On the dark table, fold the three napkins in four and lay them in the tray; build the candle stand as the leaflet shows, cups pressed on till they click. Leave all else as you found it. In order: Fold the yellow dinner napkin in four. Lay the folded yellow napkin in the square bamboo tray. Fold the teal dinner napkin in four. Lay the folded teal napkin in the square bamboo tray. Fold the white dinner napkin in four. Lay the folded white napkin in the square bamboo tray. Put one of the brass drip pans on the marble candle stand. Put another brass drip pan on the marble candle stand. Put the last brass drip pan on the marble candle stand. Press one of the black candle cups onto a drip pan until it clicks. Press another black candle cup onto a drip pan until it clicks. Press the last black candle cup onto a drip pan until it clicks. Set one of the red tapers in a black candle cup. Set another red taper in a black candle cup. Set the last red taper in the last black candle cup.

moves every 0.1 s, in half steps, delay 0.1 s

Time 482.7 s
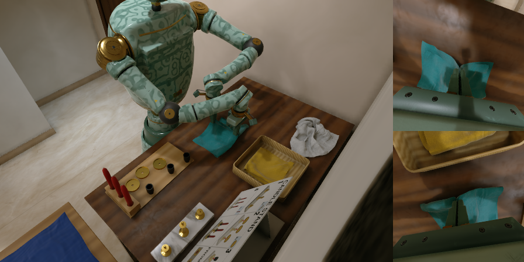C546 R542708445500600500434500425002e471663431 L515708466502600498566500576002e564642519

R499492501 L500492500
hold
hold
hold
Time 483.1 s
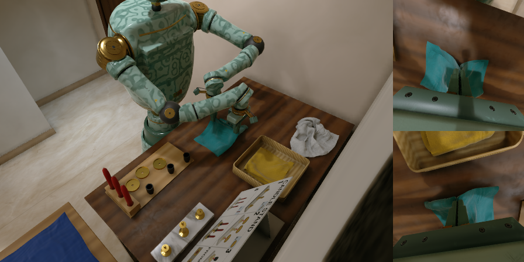C546 R542706445500600500434500425002e471662431 L515706466502600498566500575002e564640518

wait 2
R500490500 L499490501
R499478499 L497478500501500501500
R495460494499504499500e502492490 L497462497501504501500
R492446491500506500500 L497446497501506501500
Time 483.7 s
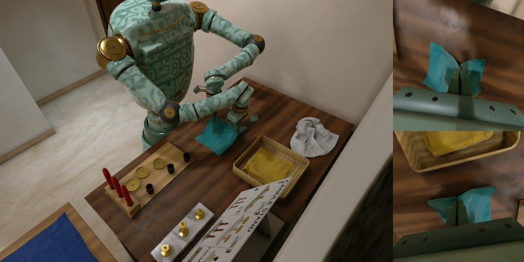C546 R542703445500600500434500425002e472661430 L515703466501600498566500575002e565638518

R492438491500510500500 L497438497503510503500
R491436490500514500500 L500434497503514503500
R489434485500518500500 L503434500501518501500
R489434483500522500500e499442452 L508436500503522500500e506462500
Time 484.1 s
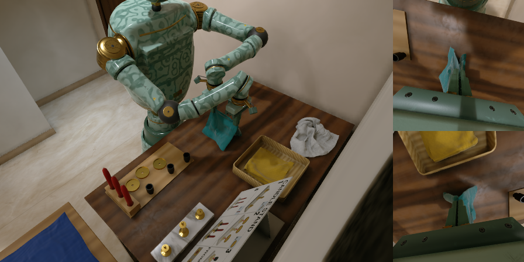C546 R540689442501600500428501431002e472656425 L515690465500600499572501569002e566629517

R491442478503528497500e495446453 L517444501504528496500
R494452476506532495500 L524452497505532493500
R497460473507532493500 L527460494506532492500
R497466473506534492500 L531466493506532489500
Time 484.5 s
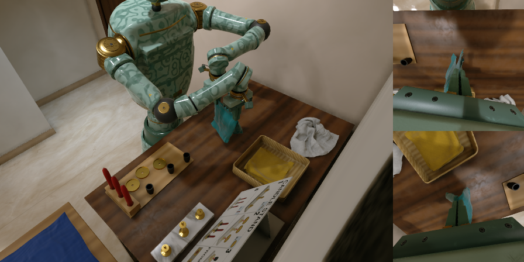C546 R538678437504600502415505448002e470646416 L519678465503600502585496552002e567621517

R498470474505534490500 L533470492506534489500
R500472476505532487500 L533472489505534487500
R500476476505532487500 L535476487503532486500
R498480474503534489500 L536478486503532486500
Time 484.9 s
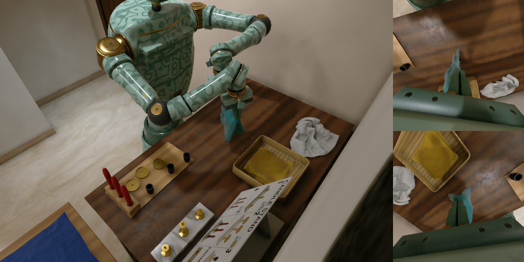C546 R538672432514599504405514471002e466643410 L527672462513599504595487529002e567616516

R500480476502532490500 L538480485502532487500e500502500
R501482477501532489500 L539482483502534487500
R501484480501534489500 L539484481502534487500
R500484479501534489500e485504489 L538486479499532487500
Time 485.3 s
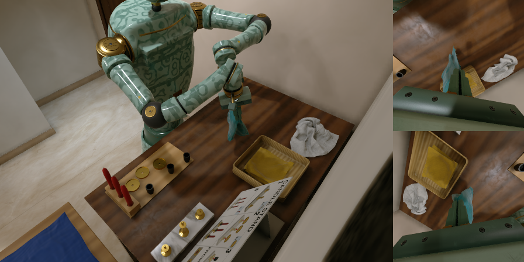C546 R538668427523597501403523496002e462642406 L535668459522597501597478504002e567615516

R501484477499534487500 L539486478499532487500
R502488479498532489500 L541486476499534487500
R505488479496532490500 L542486472498534489500
R505488479496534490500 L544490471495532488500
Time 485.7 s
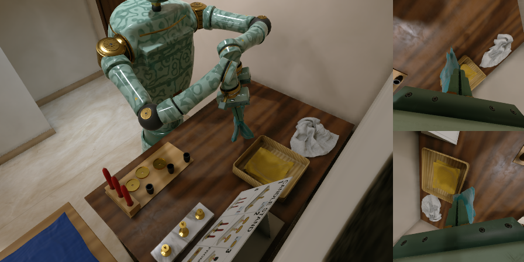C546 R539665422531595493407532519002e459643404 L544665453530595494593469480002e567617517

R510490478496534487500 L547492468494532487500e502540509
R512492475495532488500 L547492465495532486500e500546506
R517496474494532487500 L551494458495532486500
R523496471492530485500 L555498453492532485500
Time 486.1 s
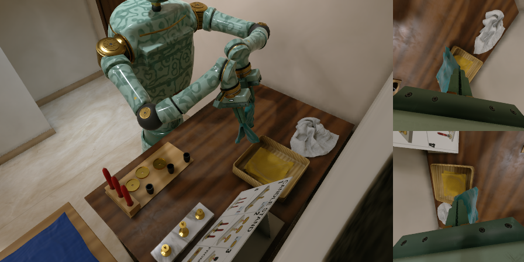C546 R541663416536591482418541540002e459642403 L554663446536592483583460460002e568625518

R528498466491528487500 L557500450489530485500
R533498465492524488500 L555500450489526485500
R536500465492522488500 L553500451491522487500
R533500465491518490500 L549498453491518490500
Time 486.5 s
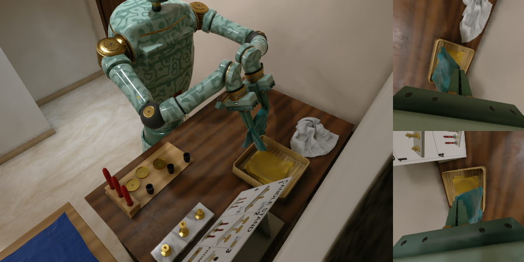C546 R548662409540586469432551553002e461642405 L567663435540586469568450447003e566634518

R525498474493512493500 L536498465492512491500
R516498485495506494500 L521498478495506494500
L509498489
R499500499 L500498497497502500500
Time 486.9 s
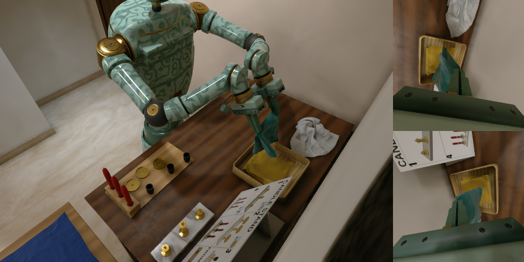C546 R553662404542582462439557556002e464642407 L574663428541583463561444444003e565637517

hold
hold
hold
hold
